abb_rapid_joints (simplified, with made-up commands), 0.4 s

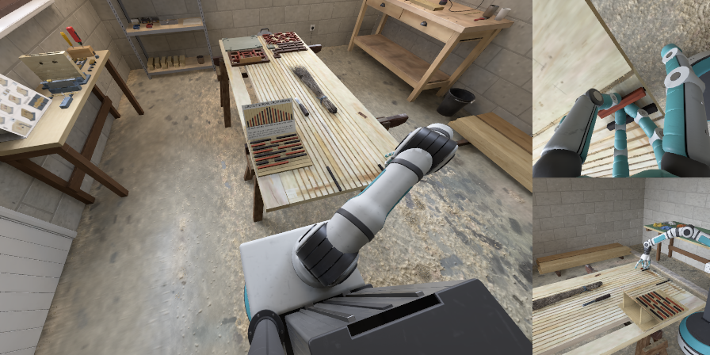R joints 64 62 60 5 54 -156, 384 -634 766, 9 -3 -100, 1 100 -3, 11, tips 0 -14 146, 89 -29 145, 8 11 146, -9 10 145, -90 -29 145. Torso joints 604. Base. Head -15 56. Camera 10 165 1539, 54 -14 -83, -26 -97 0
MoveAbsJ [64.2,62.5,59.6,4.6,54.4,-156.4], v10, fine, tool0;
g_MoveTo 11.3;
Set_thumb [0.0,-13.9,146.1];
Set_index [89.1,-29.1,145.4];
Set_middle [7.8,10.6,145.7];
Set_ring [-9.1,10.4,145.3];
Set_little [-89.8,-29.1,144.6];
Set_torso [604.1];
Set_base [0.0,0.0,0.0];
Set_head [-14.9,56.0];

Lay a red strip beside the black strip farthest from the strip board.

MoveAbsJ [64.2,62.6,59.7,4.6,54.0,-156.5], v10, fine, tool0;
g_MoveTo 0.0;
Set_thumb [0.0,-5.6,140.8];
Set_index [88.8,-28.9,145.5];
Set_middle [9.8,2.7,142.7];
Set_ring [-9.3,4.7,143.1];
Set_little [-89.5,-28.9,144.8];
Set_base [0.2,0.1,0.0];
Set_head [-14.7,56.0];
